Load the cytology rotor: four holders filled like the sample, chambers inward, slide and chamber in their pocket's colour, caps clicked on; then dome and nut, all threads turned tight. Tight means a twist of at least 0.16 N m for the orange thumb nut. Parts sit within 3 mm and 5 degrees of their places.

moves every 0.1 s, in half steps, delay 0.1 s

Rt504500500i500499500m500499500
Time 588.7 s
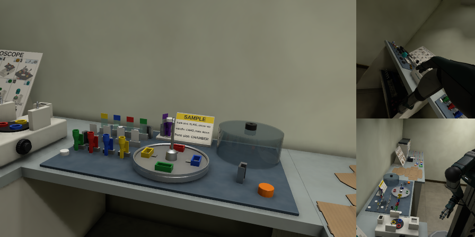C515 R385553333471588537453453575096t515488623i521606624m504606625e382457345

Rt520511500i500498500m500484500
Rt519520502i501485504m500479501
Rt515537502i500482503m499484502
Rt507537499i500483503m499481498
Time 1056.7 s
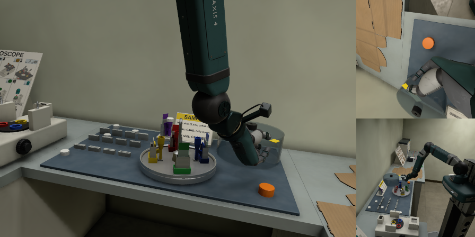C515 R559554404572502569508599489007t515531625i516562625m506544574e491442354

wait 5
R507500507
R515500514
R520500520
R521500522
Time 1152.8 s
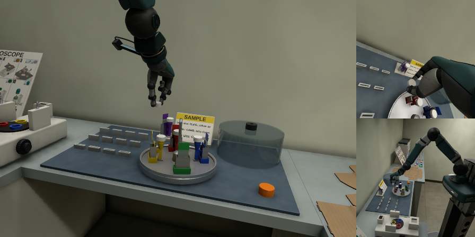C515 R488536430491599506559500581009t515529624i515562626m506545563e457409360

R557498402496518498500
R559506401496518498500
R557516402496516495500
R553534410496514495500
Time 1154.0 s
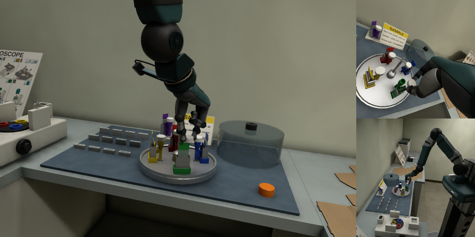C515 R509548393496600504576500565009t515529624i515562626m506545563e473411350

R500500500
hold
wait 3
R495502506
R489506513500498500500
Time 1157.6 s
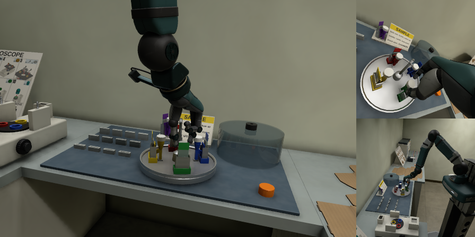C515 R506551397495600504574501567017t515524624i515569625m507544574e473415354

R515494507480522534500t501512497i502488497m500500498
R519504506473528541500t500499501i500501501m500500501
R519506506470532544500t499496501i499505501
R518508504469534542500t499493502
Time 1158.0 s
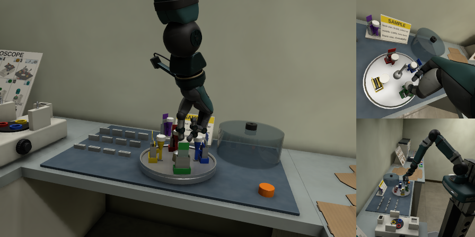C515 R508551398469595492580530552005t516532623i516560624m506544573e473414353

R515512504468532538500i499505501
R512514503474524529500
R508516501483516517500
R504516499491508509500
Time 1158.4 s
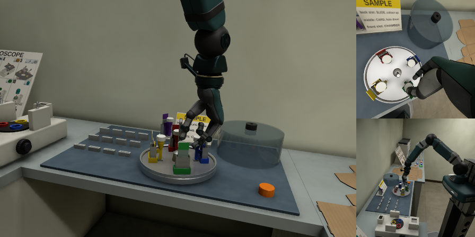C515 R510553399445581483577558526014t515526624i515567625m506544574e479423356

R500516500
R501516502
R503518500
R504518499
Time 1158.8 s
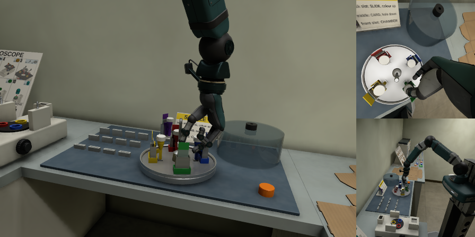C515 R511555399442580482576560523018t515523625i515567625m506544574e480427358

R506520501t501506500
R506522501t501509499
R503524500t501513499
R500522500t501518498
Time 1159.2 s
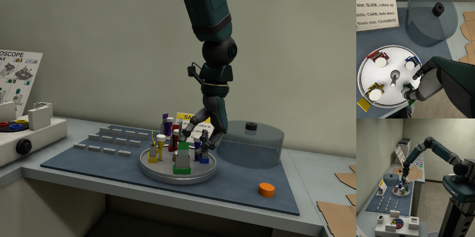C515 R513557399442579482576561523027t515514625i515567625m506544574e482430358

Rt501522498
Rt502525497
Rt502527496
Rt502530495
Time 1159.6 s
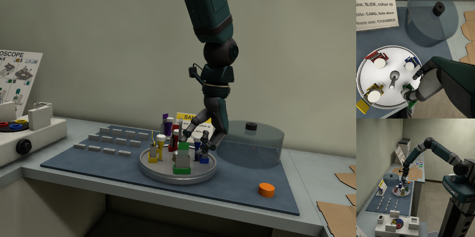C515 R513557400442579482576561522028t514513625i515567625m506544574e482431359

Rt503531494
Rt503533494
Rt503534493
R492510496t503535492
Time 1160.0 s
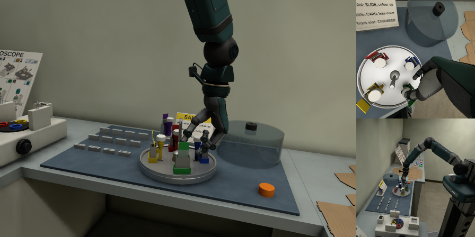C515 R513557399441579482576561522024t514516625i515567625m506544574e482431359

R484490494t504536491
R484460494505496494500t503534490
R490428497512490489500t503527491
R511412512516486484500t500501499
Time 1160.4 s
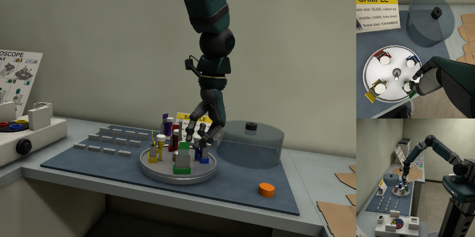C515 R511551399443580482577559525000t517548619i515567625m506544574e480426357

R537418530516482481500t498481506
R559442548516480478500t497476507
R574468562518478477500t498481505
R578486567518478474500
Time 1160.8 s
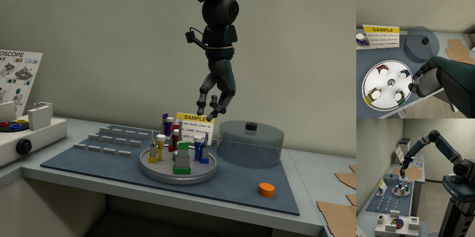C515 R520536406458590486580544542007t515533623i515567625m506544574e475415353

R577494565519478472500
R578498564518478470500
R580502566516478471500
R581504568515482472500
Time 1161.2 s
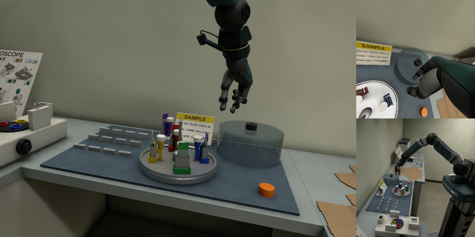C515 R535535419476597492578524557014t515527624i515567625m506544574e479422355

R580506566513484473500
R569510559511486477500
R554516547507490483500
R537520530505494489500
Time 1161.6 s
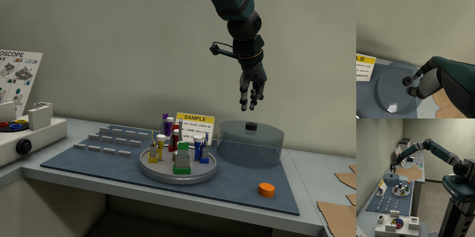C515 R553536433495600498573505568014t515526624i515567625m506544574e483434359

R518522514
R505518504
R501510502502500499500
hold
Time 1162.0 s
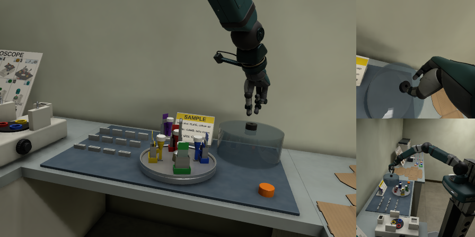C515 R558540437499600499572501570014t515526624i515567625m506544574e485442361

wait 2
Rt500499501i500502501m500500501
Rt500491502i500512502m499500511
Rt500477502i501523502m498514535
Rt500468499i504531499m497544548
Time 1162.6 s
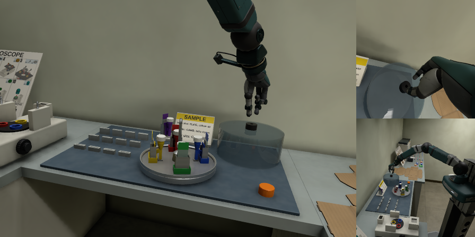C515 R558540437500600500572500570017t515524625i515570627m506543577e485443361

Rt500470497i504526497m498558539
Ri505517496m500544517
Rm501524502
Rm500512499
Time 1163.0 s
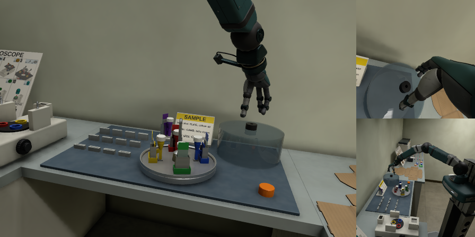C515 R558540437500600500572500570093t515491624i519603625m504595626e485443361

Rm500508500
hold
hold
R497514500t500508501i500498500m500495500
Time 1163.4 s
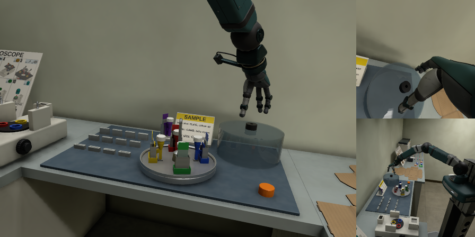C515 R558540437500600500572500570096t515488623i521602625m504606625e485443361

R497530500t500516501i500491500m500488500
R500538500
R500540500t500512500i500494499m500488500
R500532500t500512500i500493499m500488500
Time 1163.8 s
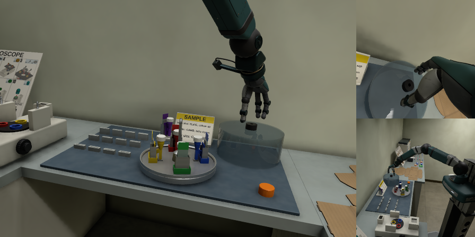C515 R558545437500600500572500570078t515502624i521593627m504597625e486446362

R500524500t500507500i500490500m500488500
R500514500t500506500i500490500m500494500
Ri500496500m500495500
Rt500499500i500501500m500499500
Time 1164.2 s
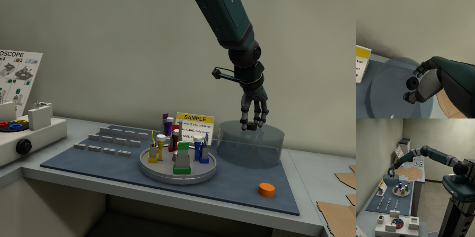C515 R558550437500600500572500570057t515511624i521584626m504584625e487450362

Rt501506500i500497500m500497500
Rt501512499i500493499m500495499
Rt501518498i500488499m500493499
Rt501518497i500487498m500491499
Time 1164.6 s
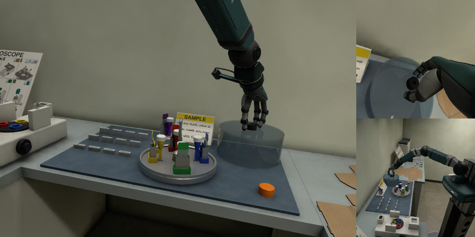C515 R558551437500600500572500570050t516516624i521581626m504581625e487450362

Rt501516497i500488498m500491499
Rt501513497i500490498m500491499
Rt501512497i500490498m500493499
Rt501513496i500489498m500494499
